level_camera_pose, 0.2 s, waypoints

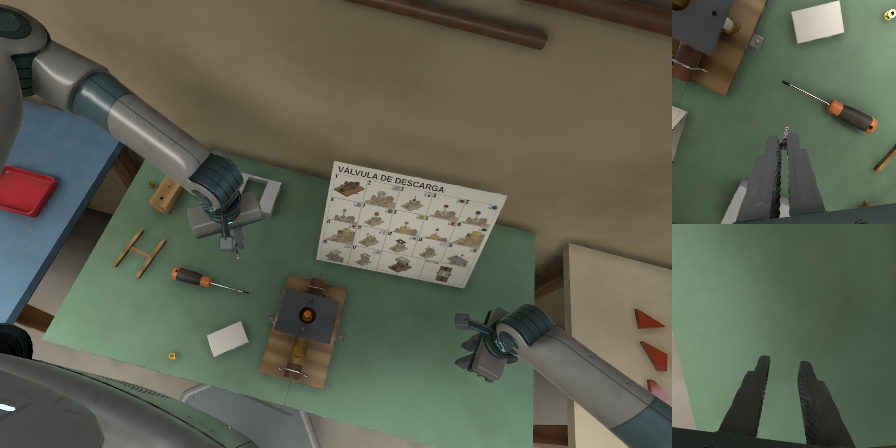R 378 889 133, 0 100 0, 48 0 88, 31. L -142 829 355, 0 100 1, -93 0 -36, 8. Base. Camera 1037, 9 89 45, 100 -10 0
R594722283500600500548500588031 L465707339500600501407500464008 B500500500

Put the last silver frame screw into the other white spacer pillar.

R594722283501600500548500588031 L477704326500600501413500451000
